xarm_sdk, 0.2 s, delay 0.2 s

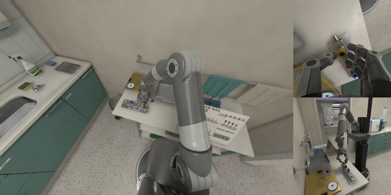R 454 363 105, -7 4 -100, -88 46 9, 28, tips 0 -26 176, 30 24 178, 0 25 178, -30 24 178. Base. Camera 9 180 903, 54 19 -82, 33 -95 0
arm.set_servo_cartesian([453.6, 362.5, 105.3, 175.1, 0.3, -117.6])
arm.set_gripper_position(158)
arm.move_thumb(0.0, -26.5, 175.7)
arm.move_index(30.3, 24.0, 178.2)
arm.move_middle(0.0, 25.1, 178.0)
arm.move_ring(-30.3, 24.5, 177.9)
base.move(0.0, 0.0, 0.0)

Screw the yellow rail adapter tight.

arm.set_servo_cartesian([453.1, 364.2, 96.0, 175.1, 0.2, -75.8])
arm.set_gripper_position(157)
arm.move_thumb(0.0, -26.8, 175.7)
arm.move_index(30.3, 23.3, 177.6)
arm.move_middle(0.0, 24.7, 177.9)
arm.move_ring(-30.3, 24.8, 178.3)
